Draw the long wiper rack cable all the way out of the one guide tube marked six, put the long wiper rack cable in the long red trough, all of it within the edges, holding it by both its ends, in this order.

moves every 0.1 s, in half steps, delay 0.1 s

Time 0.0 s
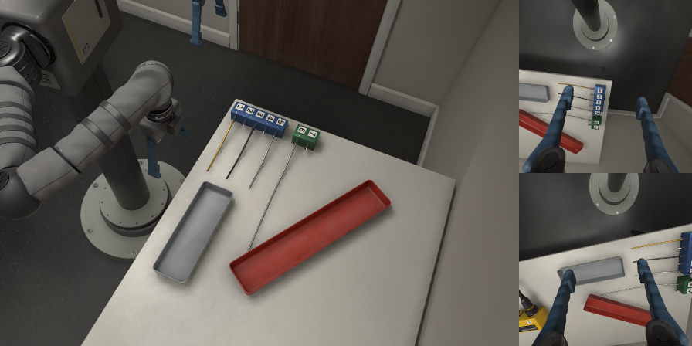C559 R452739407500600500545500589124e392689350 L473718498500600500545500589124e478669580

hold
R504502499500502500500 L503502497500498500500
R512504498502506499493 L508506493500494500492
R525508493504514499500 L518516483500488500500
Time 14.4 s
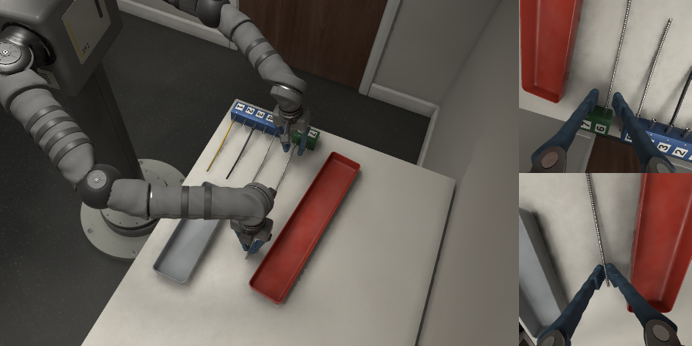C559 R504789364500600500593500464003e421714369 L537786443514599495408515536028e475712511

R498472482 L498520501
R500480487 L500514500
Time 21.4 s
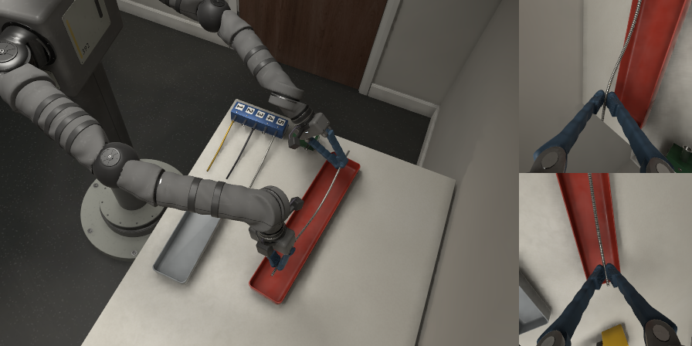C559 R522774347517598490584480449002e431707378 L570773421566561456449579533005e474719513

R501570502 L500552500
R500564500 L499544503
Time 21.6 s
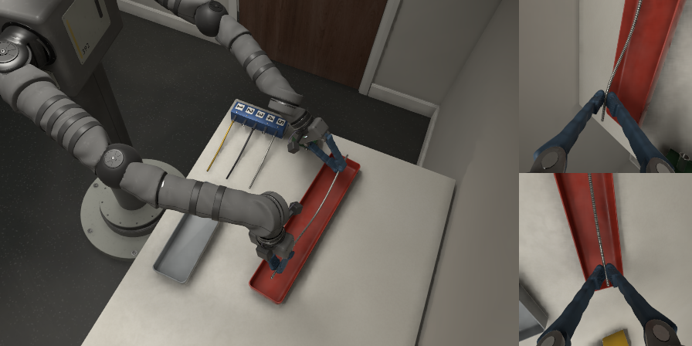C559 R522779347517598490584481449002e432709379 L570776420566561456449579533005e473720511

R499558498 L500532500
R500548500 L500524500
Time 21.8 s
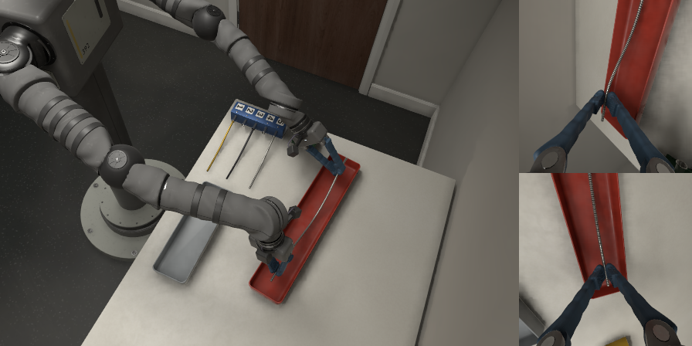C559 R522785347517598490584481449002e433712380 L570781421566561456449579533005e472722510

R501536502 L500516500
R501522502 L499510498
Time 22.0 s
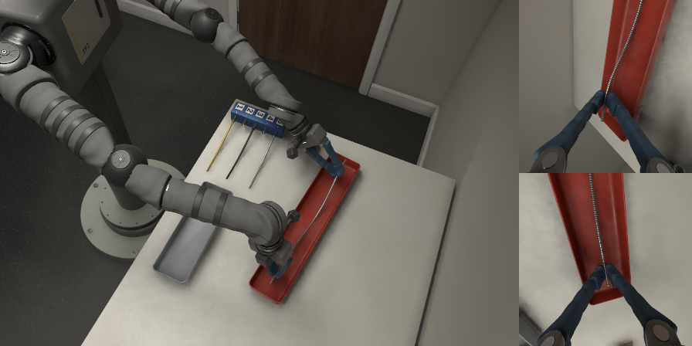C559 R522789347517598490584480449001e433714382 L570783421566561456449579533005e471723508

hold
R500506500
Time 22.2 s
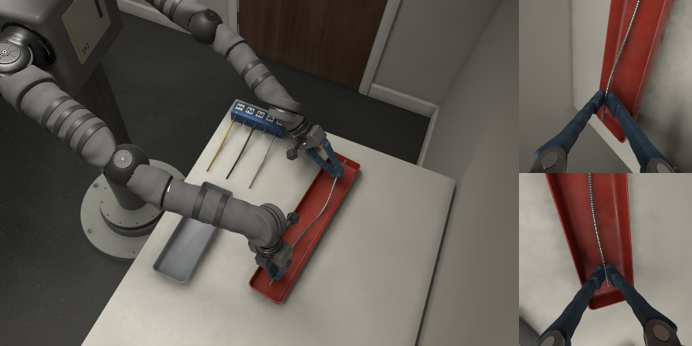C559 R522792347517598490584480449001e434715383 L570784421566561456449579533005e470723507

R500502500
hold
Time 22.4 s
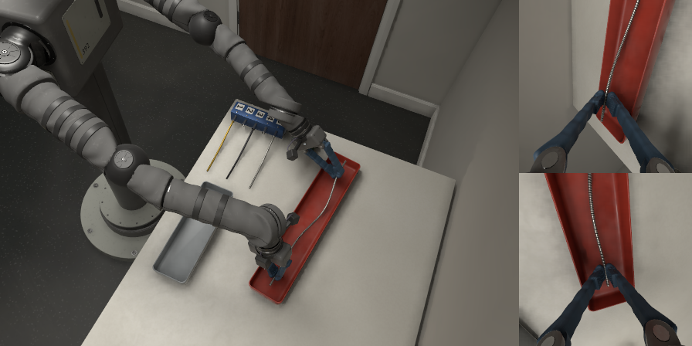C559 R522792347517598490584480449001e434715383 L570784421566561456449579533005e470723507

hold
L499500498500500500515
hold
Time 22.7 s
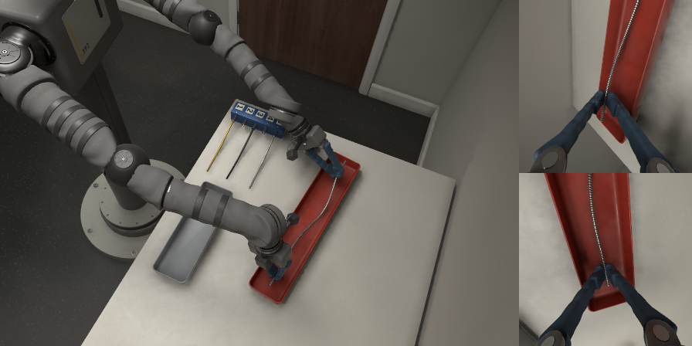C559 R522792347517598490584480449001e434715383 L570784421566561456449579533005e469723506

hold
hold
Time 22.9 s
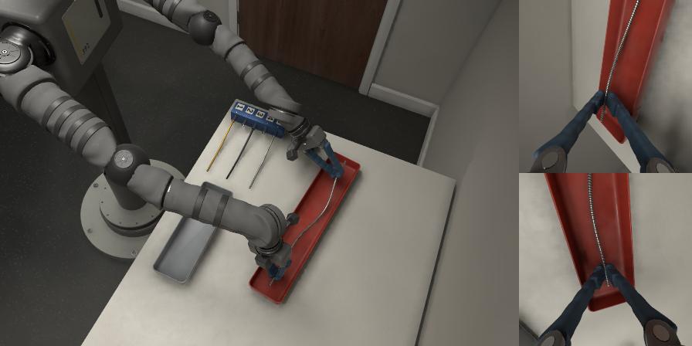C559 R522792347517598490584480449001e434715383 L570784420566561457449579533007e469723506

hold
hold
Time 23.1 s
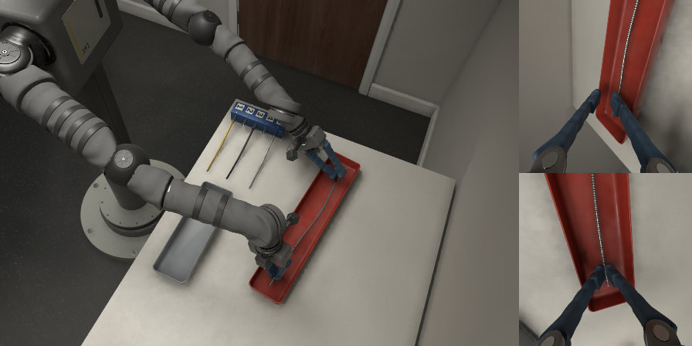C559 R522792347517598490584480449001e434715383 L569784420566561456449579533020e469723506

R500500500500500500518
hold
hold
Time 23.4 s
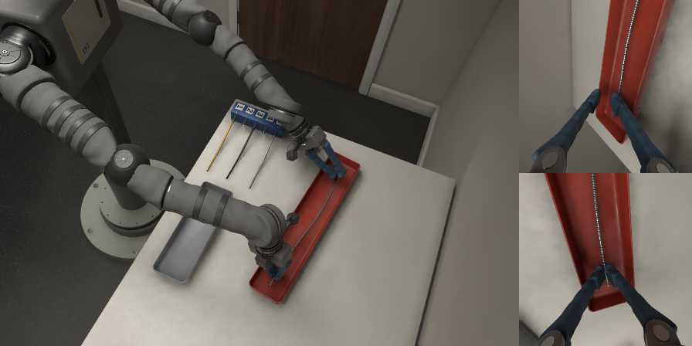C559 R522792347517598490584480449005e434715383 L570784420566561456449579533020e469723506

hold
hold
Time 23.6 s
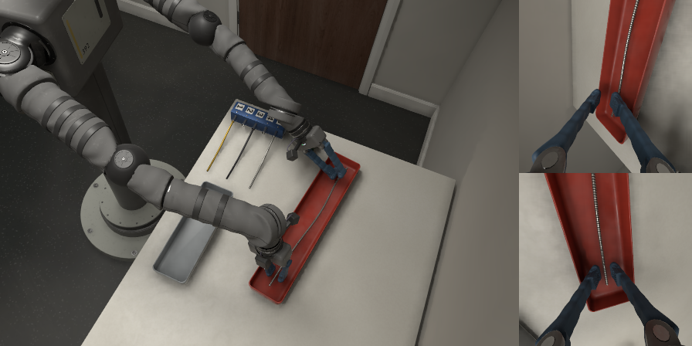C559 R522792347517598490584480449019e434715383 L570784420566561456449579533020e469723506

R500494500 L499494503
R498486501 L495486504
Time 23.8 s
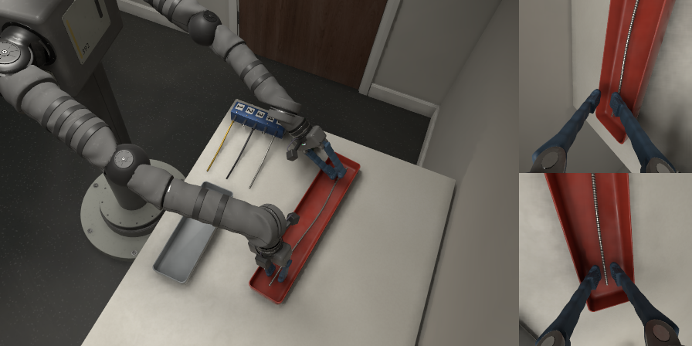C559 R522792347517598490584480449019e434715383 L569784420566561456449579533020e470723507

R496468501 L492470507
R492454503500500500507 L486456509500500500506
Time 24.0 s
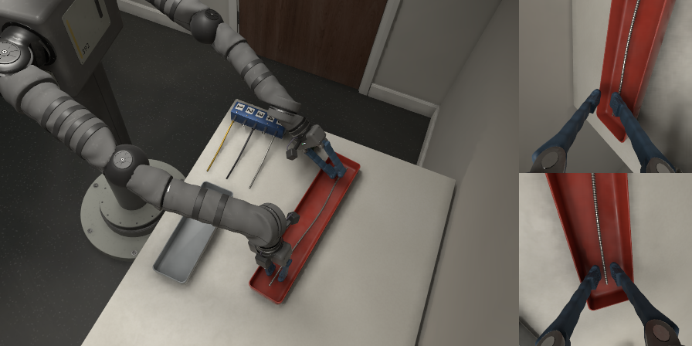C559 R522790347517598490584480449019e433714381 L569782421566561457449579533020e472723510

R487438506e469482458 L480440515
R481426513500500500521e462478452 L471428521501500502521
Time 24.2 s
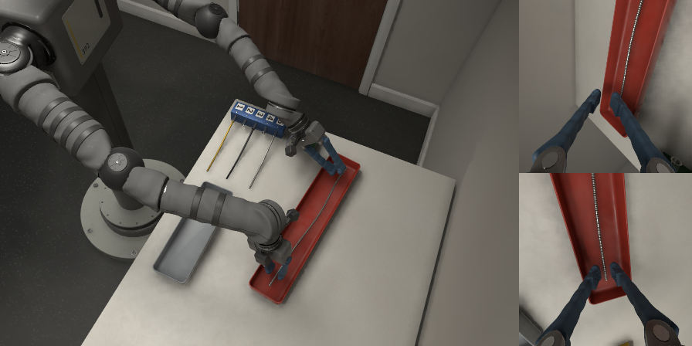C559 R521785347517598490584480449020e430713378 L567777422566561457449579533020e475721516

R470416517 L464418530
R459412523501500502517 L456414532501502502530
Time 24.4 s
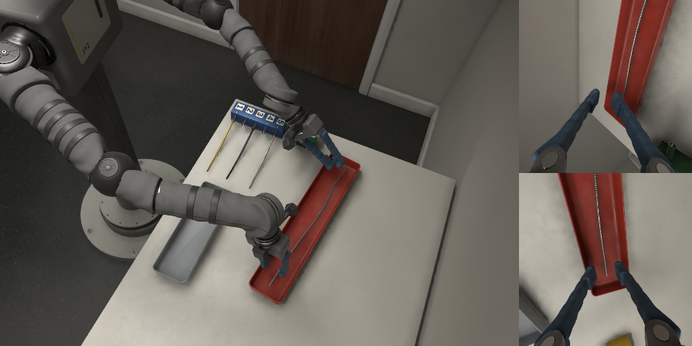C559 R519778349517598489584480449040e426711373 L565771424566561457449579533041e479718523

R452416525 L455418535e536446579
R454424526503500501506 L458426531500500500505
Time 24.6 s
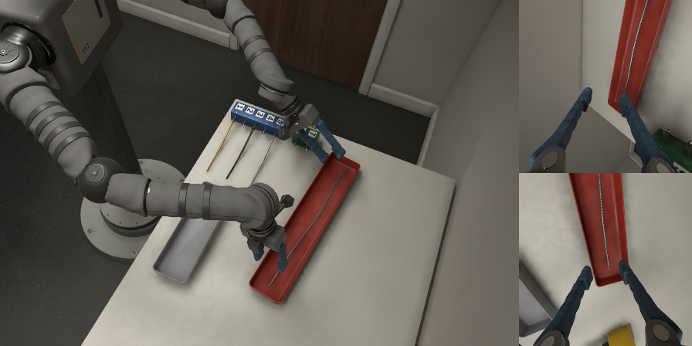C559 R516772350517598489584480449055e423709370 L562765426566561456449579533055e481716527

R463444521 L467444526
R473460514 L476460517501500502500
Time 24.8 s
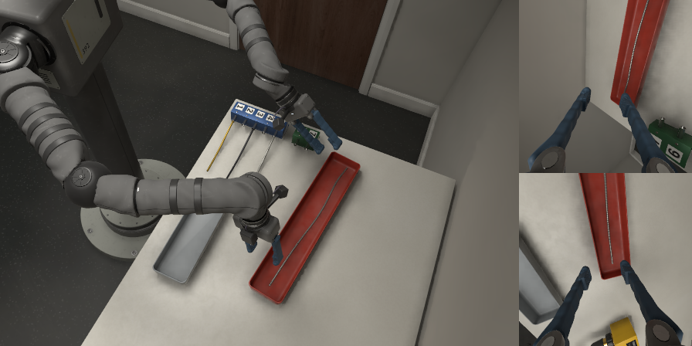C559 R512765353517598489584480449060e417705364 L558758429567561456449580533060e484710535

R486480509 L489478510
hold
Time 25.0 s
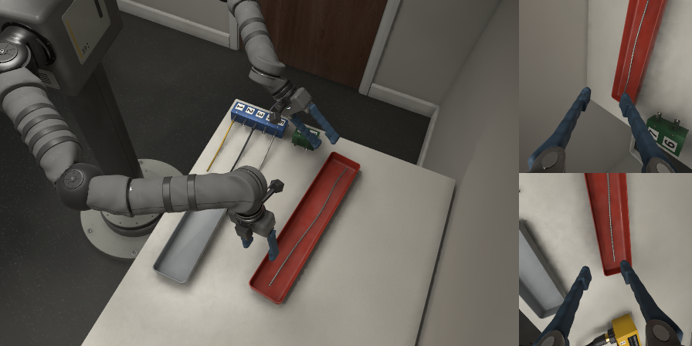C559 R510763354517598490584480449060e415704362 L556755431566561457449579533060e485708537

hold
hold
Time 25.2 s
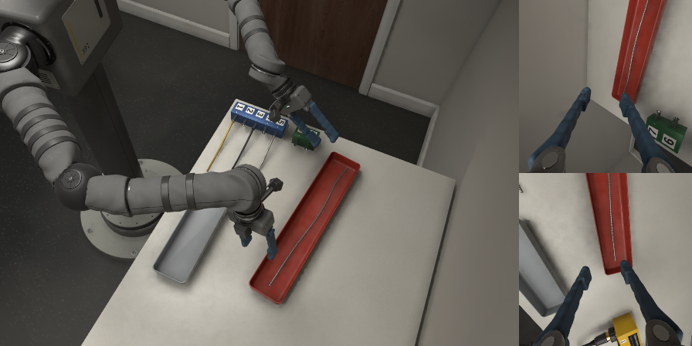C559 R510762354517598490584480449060e415704362 L556755431566561457449579533060e485708537

hold
hold
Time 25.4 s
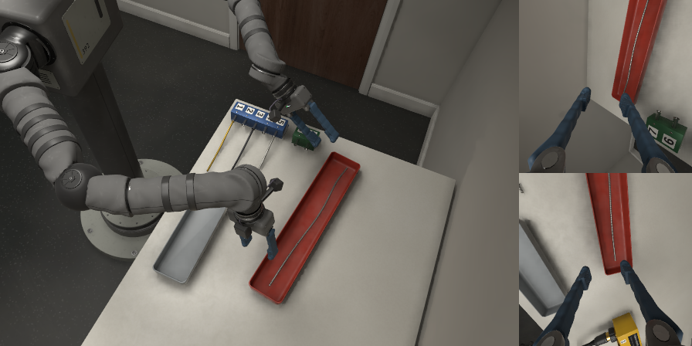C559 R510762354517598490584480449060e416704363 L556755431566561457449579533060e485708537

hold
hold
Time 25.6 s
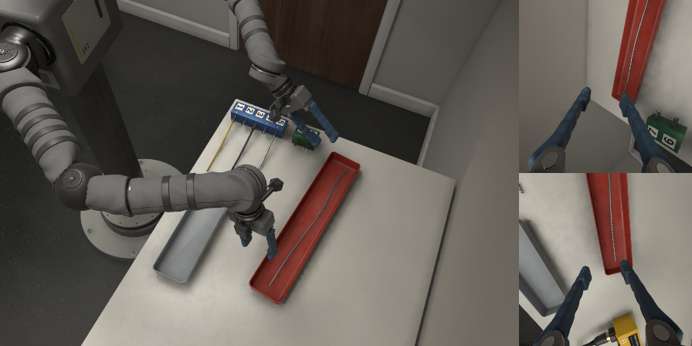C559 R510762354517598490584481449060e416704363 L556755431566561457449579534060e485708537

hold
hold
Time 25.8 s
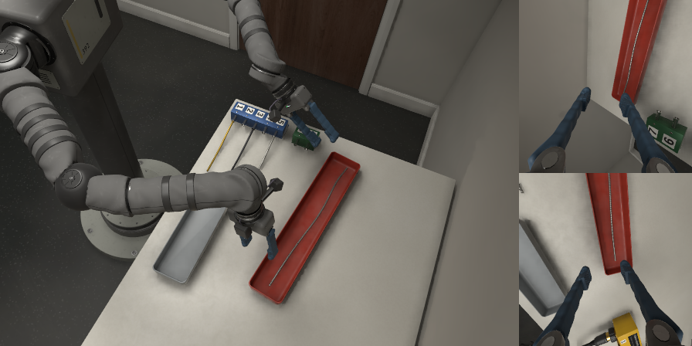C559 R510762354517598490584481449060e416704363 L556755431566561457449579534060e485708537

hold
hold
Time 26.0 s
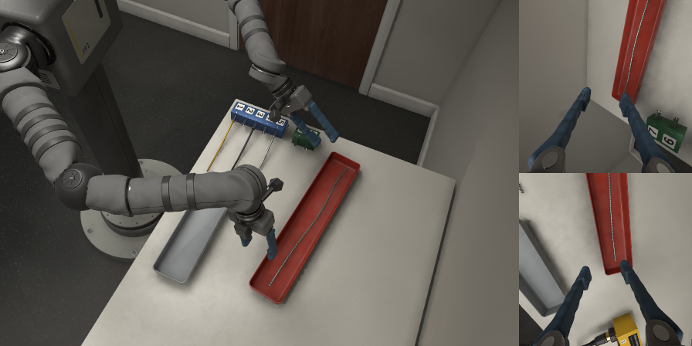C559 R510762354517598490584481449060e416704363 L556755431566561457449579534060e485708537

done
